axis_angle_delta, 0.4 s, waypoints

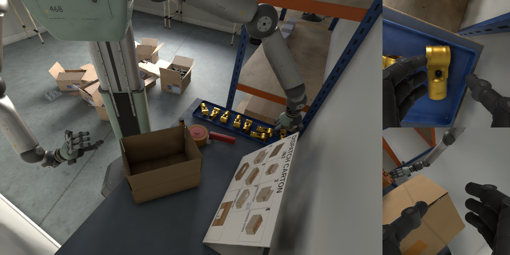R 268 -48 146, -4 89 46, 43 -40 81, 50, tips 0 -34 145, 23 33 146, 0 33 147, -23 33 147. L 156 838 58, -15 25 -96, 31 93 20, 51, tips 0 35 145, 23 -33 146, 0 -33 147, -23 -33 147. Base. Camera 809 291 776, -69 7 -72, 6 100 4

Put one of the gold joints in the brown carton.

right position: 0.0 0.0 0.0; gripper: 5.1; thumb: 0.0 0.0 0.0; index: 0.0 0.0 0.0; middle: 0.0 0.1 0.0; ring: 0.0 0.0 0.0
left position: 0.2 0.1 -0.2; rotation: -0.81 0.25 -0.53 0.1; gripper: 5.0; thumb: 0.0 0.0 0.0; index: 0.0 0.0 0.0; middle: 0.0 0.0 0.0; ring: 0.0 0.0 0.0
base: 0.0 0.0 0.0
